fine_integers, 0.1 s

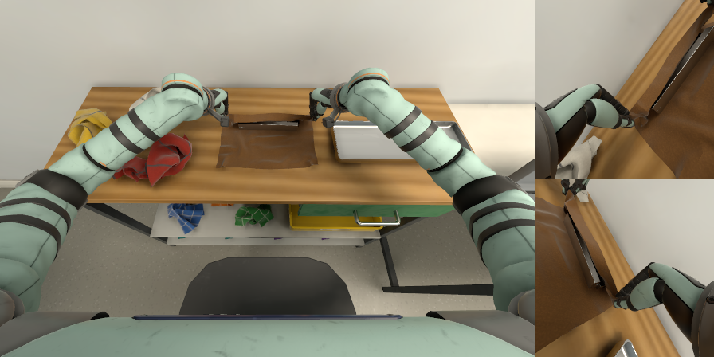R 574 -133 905, 12 6 -99, 87 47 14, 0, tips 10 30 106, 14 41 105, 2 39 106. L 571 124 906, 14 -3 -99, -96 25 -14, 0, tips 10 -35 105, 15 -43 105, 3 -36 104. Base. Head 0 55. Camera 126 0 1355, 47 0 -88, 0 -100 0
57350,-13335,90456,15679,26307,1836,0,1025,3043,10574,1442,4138,10489,250,3909,10617,57102,12356,90601,-18584,24151,-1659,0,1032,-3470,10544,1454,-4271,10540,330,-3618,10431,0,0,0,-16,9596

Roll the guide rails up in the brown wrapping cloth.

57335,-13416,90452,15687,26316,1834,55,1411,5143,9801,1609,3083,10070,390,3254,10212,57120,12360,90631,-18589,24154,-1664,0,1420,-5290,9873,1614,-3034,10074,418,-3339,10301,7,-1,0,-45,9596
